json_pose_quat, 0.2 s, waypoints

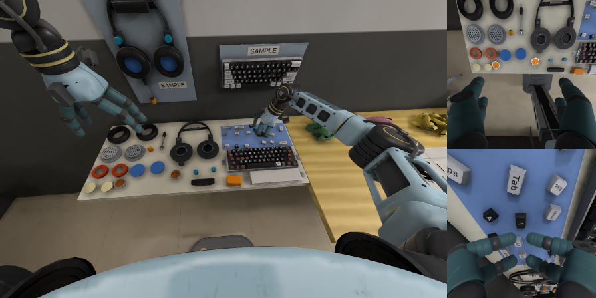R 583 -194 31, 5 35 -93, -99 16 1, 12, tips 18 -14 109, 19 14 109, -19 14 109, -19 -14 109. L 396 240 302, 0 0 -100, 0 -100 0, 112, tips 19 66 131, 19 -66 131, -19 -66 131, -19 66 131. Camera 126 -5 558, 57 -4 -82, -8 -100 0
{"right": {"position": [0.583, -0.194, 0.031], "rotation": [0.137, -0.637, 0.750, 0.120], "gripper": 0.012, "thumb": [0.018, -0.014, 0.109], "index": [0.019, 0.014, 0.109], "middle": [-0.019, 0.014, 0.109], "ring": [-0.019, -0.014, 0.109]}, "left": {"position": [0.396, 0.240, 0.302], "rotation": [0.000, -1.000, -0.001, 0.001], "gripper": 0.112, "thumb": [0.019, 0.066, 0.131], "index": [0.019, -0.066, 0.131], "middle": [-0.019, -0.066, 0.131], "ring": [-0.019, 0.066, 0.131]}}

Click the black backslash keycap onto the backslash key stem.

{"right": {"position": [0.585, -0.195, 0.028], "rotation": [0.138, -0.637, 0.749, 0.118], "gripper": 0.011, "thumb": [0.019, -0.014, 0.109], "ring": [-0.019, -0.013, 0.109]}, "left": {"position": [0.396, 0.240, 0.301], "rotation": [-0.001, -1.000, -0.001, 0.001]}}
